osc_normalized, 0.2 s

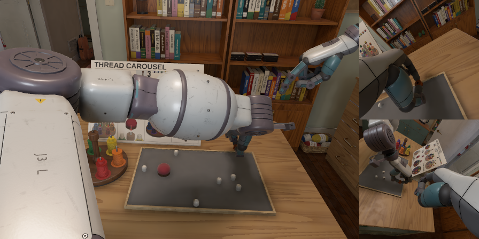R 802 -261 251, 0 0 -100, 39 92 0, 0, tips 44 96 117, 40 136 150, 8 50 80. L 796 -55 53, 13 -1 -99, -99 1 -13, 6, tips 24 -38 133, 27 -73 135, 9 -55 79. Camera 181 204 530, 86 -10 -50, -10 -99 3

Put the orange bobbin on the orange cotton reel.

[0.000, -0.001, 0.000, 0.000, 0.000, 0.000, 1.00, 0.000, 0.000, 0.000, 0.000, 0.000, 0.000, 0.000, 0.000, 0.000, -0.006, 0.267, 0.082, 0.000, 0.000, 0.000, 1.00, 0.000, 0.000, 0.000, 0.000, 0.000, 0.000, 0.000, 0.000, 0.000]
